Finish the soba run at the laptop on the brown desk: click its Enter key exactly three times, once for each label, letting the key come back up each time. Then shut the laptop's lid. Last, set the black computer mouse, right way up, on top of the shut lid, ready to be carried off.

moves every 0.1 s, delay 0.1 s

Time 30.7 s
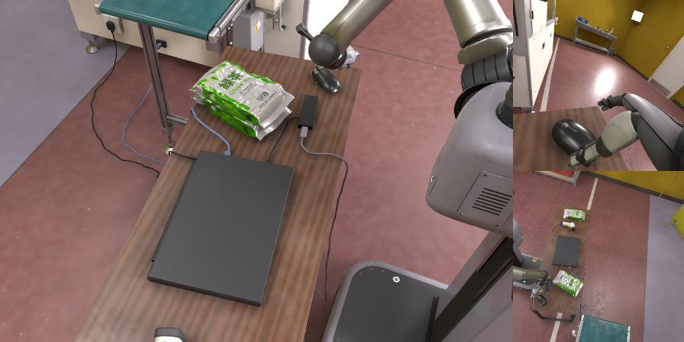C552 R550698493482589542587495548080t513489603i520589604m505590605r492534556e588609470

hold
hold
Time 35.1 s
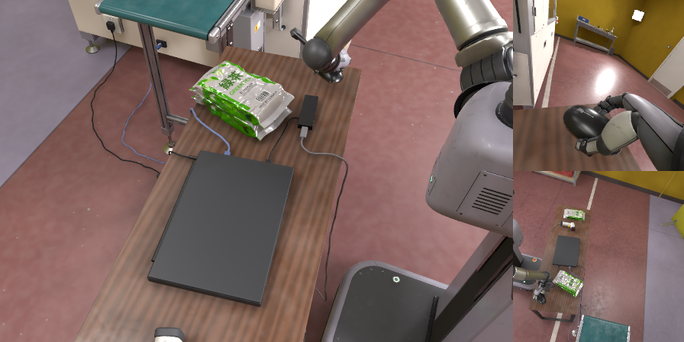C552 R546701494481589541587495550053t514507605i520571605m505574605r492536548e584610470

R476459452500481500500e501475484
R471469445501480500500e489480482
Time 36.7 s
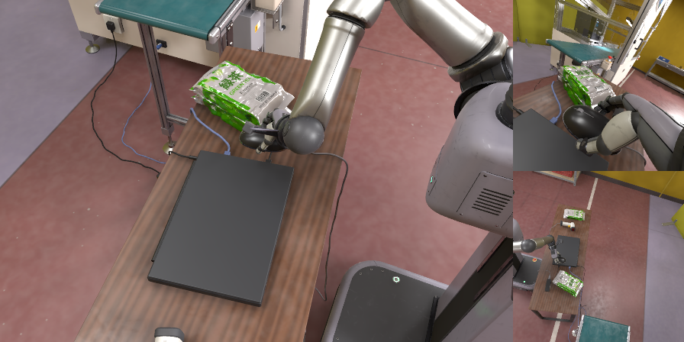C552 R505687416457589513518494598053t514507605i520571605m505574605r492536548e553602432

R469514442500480501500
R474525452500481501500
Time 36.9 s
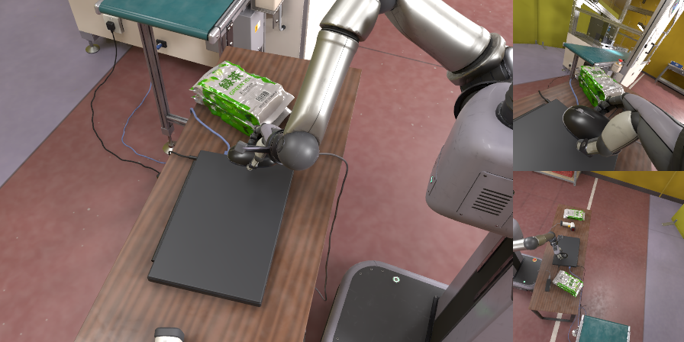C552 R499688405456589508507495600053t514507604i519571605m506574605r492536548e550604425

R480534462499483501500
R486538474499486500500
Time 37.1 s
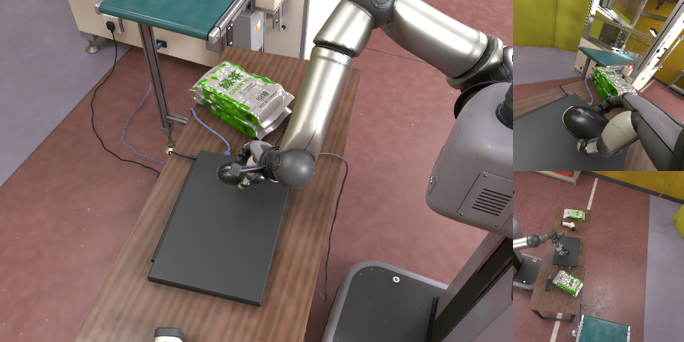C552 R494691396455589503496494600053t513507604i519571605m506574605r492536548e547608420

R491536483500489500500
R495528491t501509500m500495500e491523495
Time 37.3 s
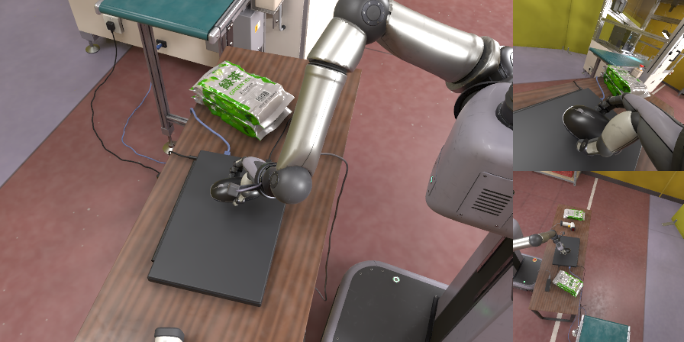C552 R492697391455589499487495599053t513507604i519571605m506574605r492536548e544612416

R498521496e494518500
R500512499e496513503
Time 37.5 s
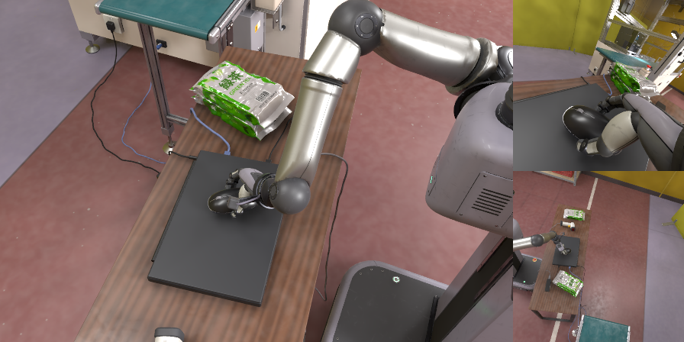C552 R490703389455589497482495598053t513507604i519571605m506574605r492536548e542616414

hold
hold
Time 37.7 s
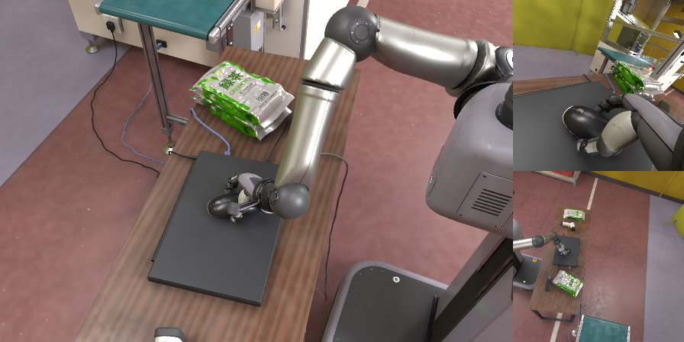C552 R490706388455589497482495598053t514507605i519571605m506574605r492536548e542619414

hold
hold
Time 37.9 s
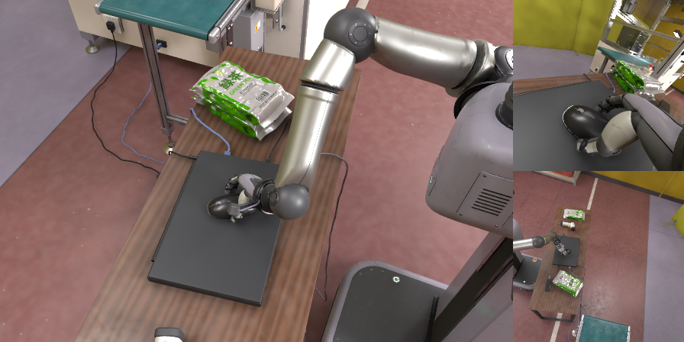C552 R490706388455589497482494598053t514507605i519571605m506574605r492536548e541620415

hold
R501500500
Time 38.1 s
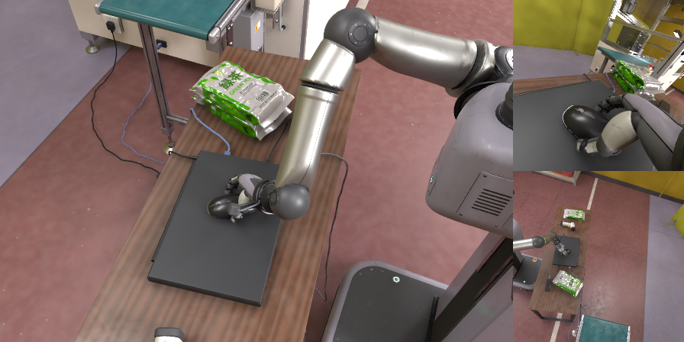C552 R490706388455589497482494598053t514507605i519571605m506574605r492536548e541620415

hold
hold
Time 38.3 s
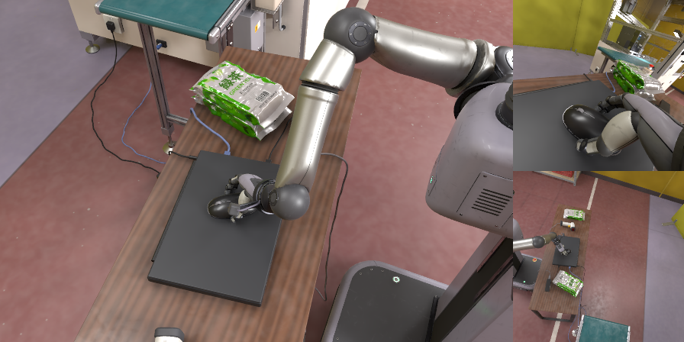C552 R490706388455589497482495598053t514507605i519571605m506574605r492536548e541620415

Rt501504500i500498500m500497500
R500501500t499500500i499500500m500500501
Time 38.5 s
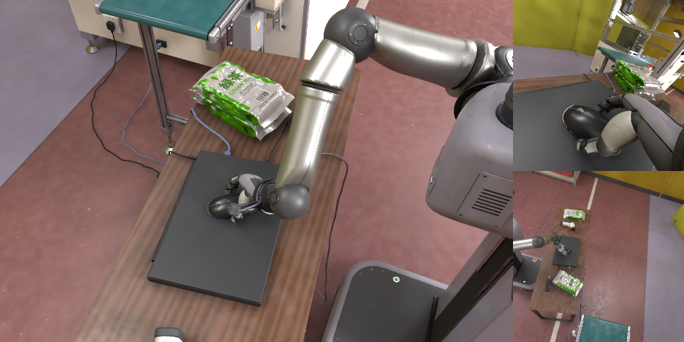C552 R490706388455589497482494598053t514507605i519571605m506574605r492536548e541620415

Rt500499500i500502500m500502500
Rt500497500i500503500m500503500
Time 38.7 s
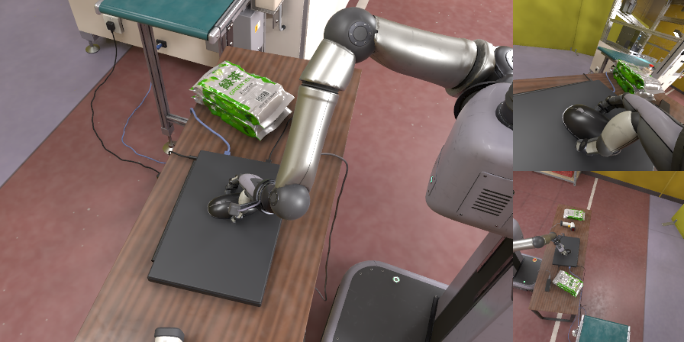C552 R490706388455589497482494598054t514506605i519571605m506574606r492536548e541620415

Rt500496500i500504500m500504500
Rt499491500i500509500m500508500r500499502
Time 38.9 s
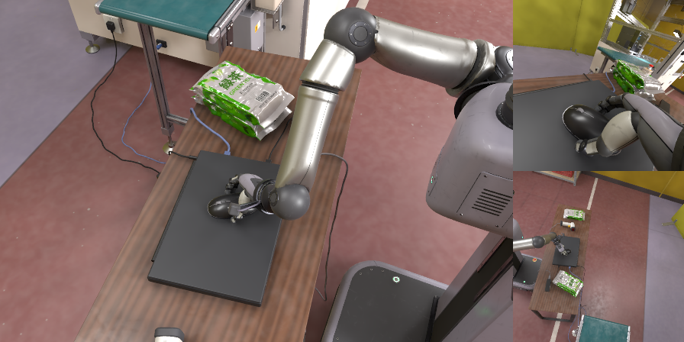C552 R490706388455589497482494598056t515505605i519573605m506575605r492536548e541620415

Rt498490500m499509500r500499504
Rt497491499m499508499r500499505
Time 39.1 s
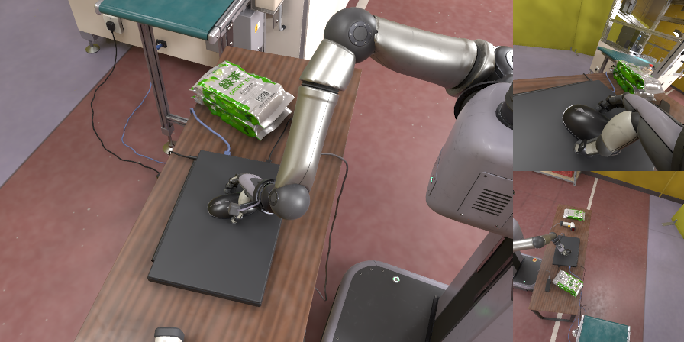C552 R490706389455589497482495598063t515502605i519577605m506579606r492536548e541620415

Rm499502500r500499505
Rt498499500m500498500r500499504
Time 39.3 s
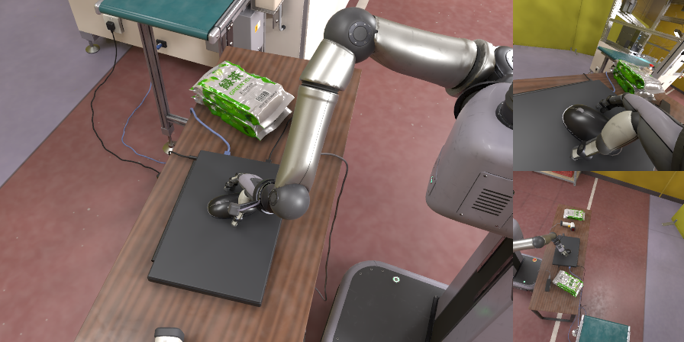C552 R490706389455589496482495598075t514495605i519581605m505585605r492535551e541620415

Rt499505501i500498500
Rt499510502i500496501m500495501r500500498
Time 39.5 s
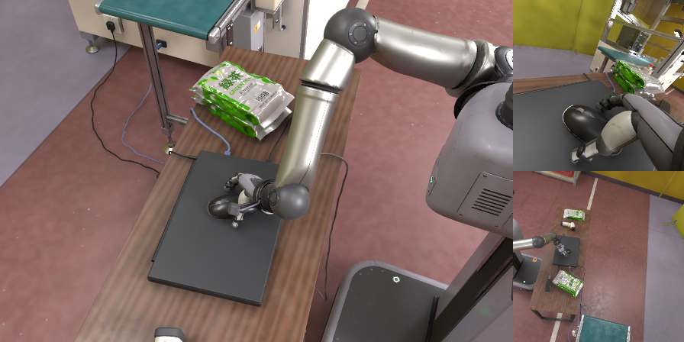C552 R490706389455589496482495598077t514493604i519581605m505585605r492534554e541620415

R501494500
R500486500t499509501m500497500
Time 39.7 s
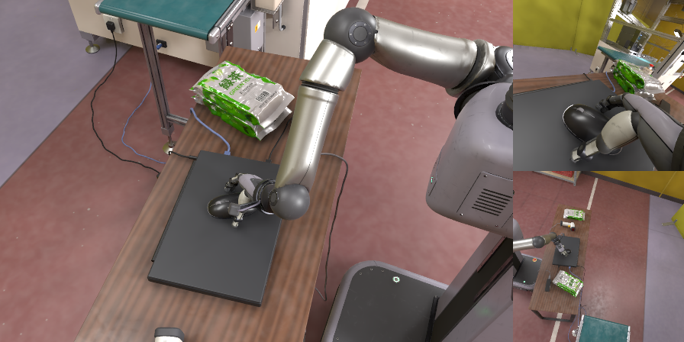C552 R490706388455589496482495598073t514496605i519580606m505583605r492534554e541620415

R503473501r500500498
R508460501r500500498
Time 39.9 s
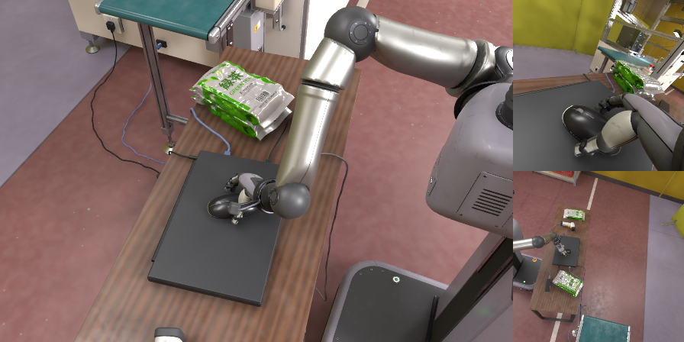C552 R491705388455589496482495598064t513502606i519578606m505580606r492534552e542619415

R519453503t500493499i501504499m500502500r500500504
R530451505
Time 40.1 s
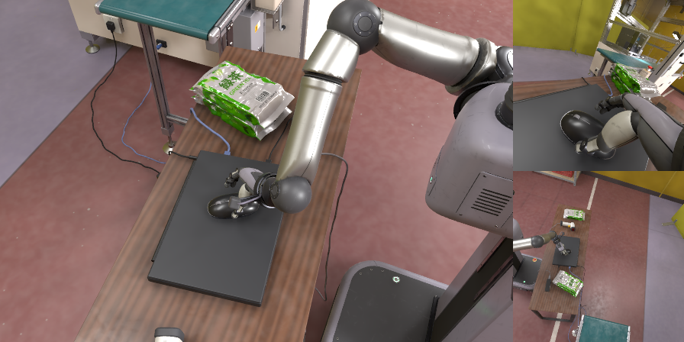C552 R491699389455589496482495598061t513505606i519578606m505580606r492534551e543615417

R538454506
R541457507t500497499r500500501
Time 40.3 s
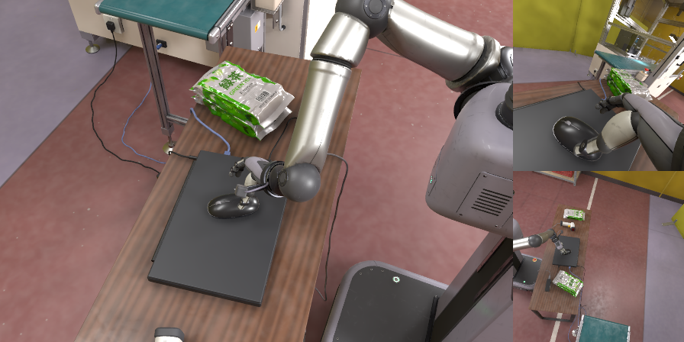C552 R495691389455589496482495598068t513500605i520580606m505581606r492534555e546609419

R537464506500500500500
R530471505
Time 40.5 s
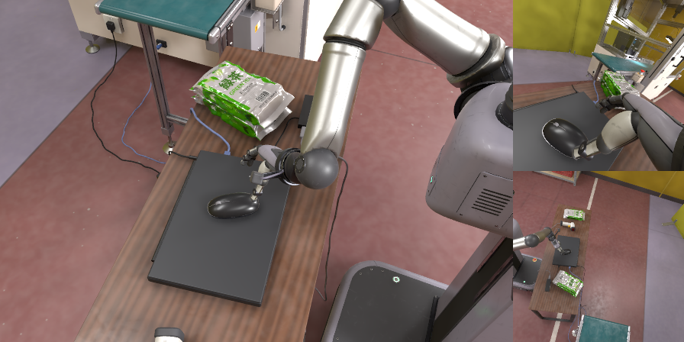C552 R502684391455589496482495598071t513497605i520581605m505582606r492534556e550603423

R521481503
hold
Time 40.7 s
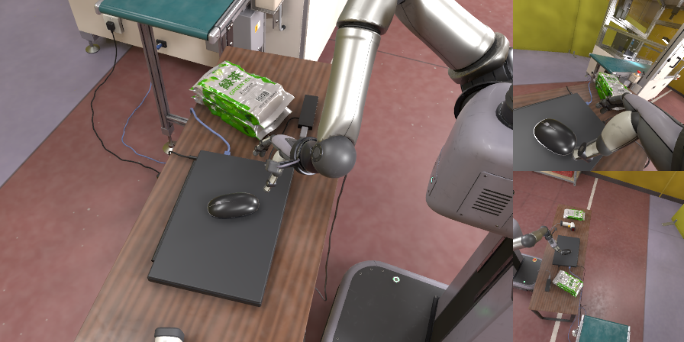C552 R507679392454589496482495598072t513497605i520582605m505582606r492534556e554598426

hold
hold
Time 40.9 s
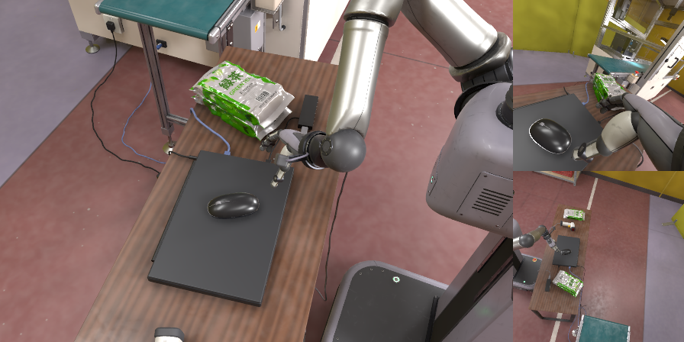C552 R510676392454589496482495598072t513497604i520582605m505582606r492534556e556597427

hold
hold
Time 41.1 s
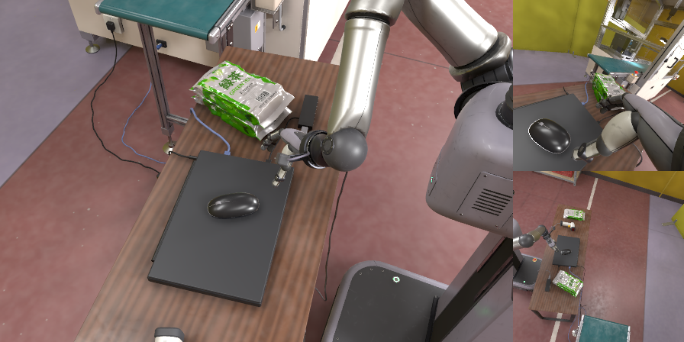C552 R510676392455589496482495598072t513497604i520582605m505582606r492534556e556596427

hold
hold
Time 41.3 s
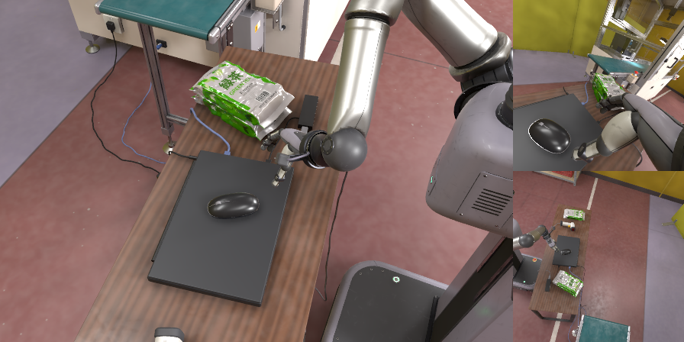C552 R510676392455589496482495598072t513497604i520582605m505582606r492534556e556596427

hold
hold
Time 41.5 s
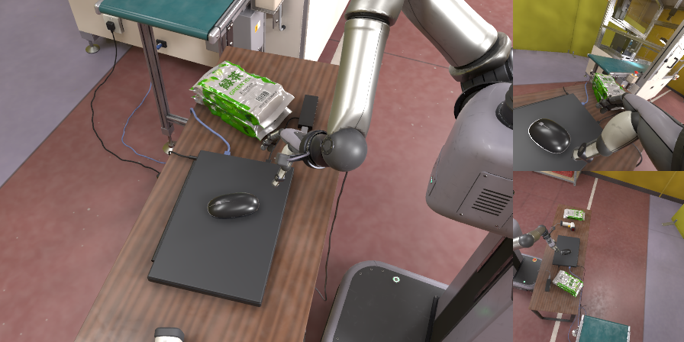C552 R510676392455589496482495598072t513497604i520582605m505582606r492534556e556596427

hold
hold
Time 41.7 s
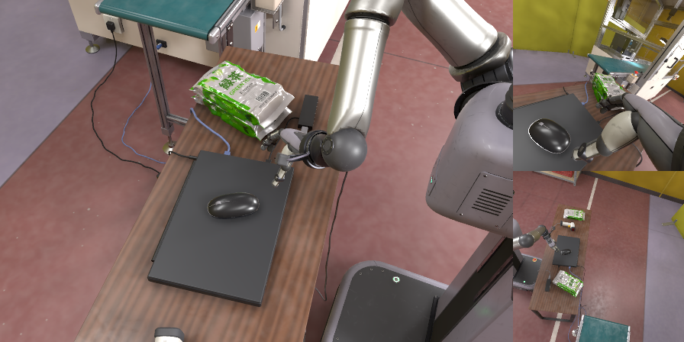C552 R510676392455589496482495598072t513497604i520582605m505582606r492534556e556596427

hold
hold
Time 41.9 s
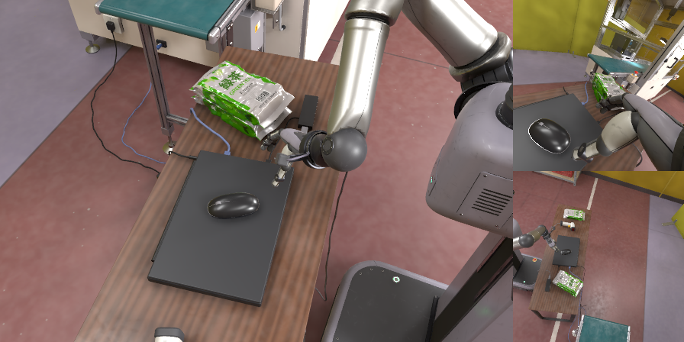C552 R510676392455589496482495598072t513497604i520582605m505582606r492534556e556596427

hold
hold
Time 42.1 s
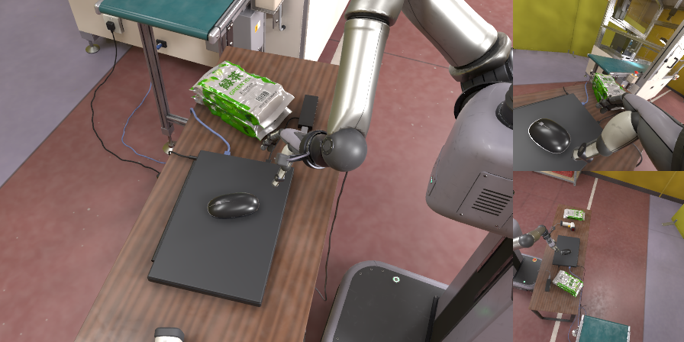C552 R510676392455589496482495598072t513497604i520582605m505582606r492534556e556596427

hold
hold
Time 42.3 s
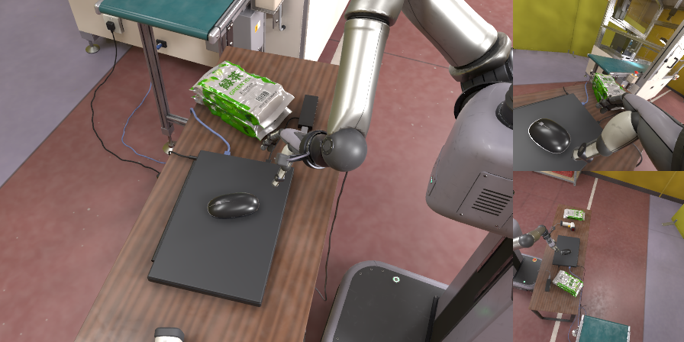C552 R510676392455589496482495598072t513497604i520582605m505582606r492534556e556596427

done
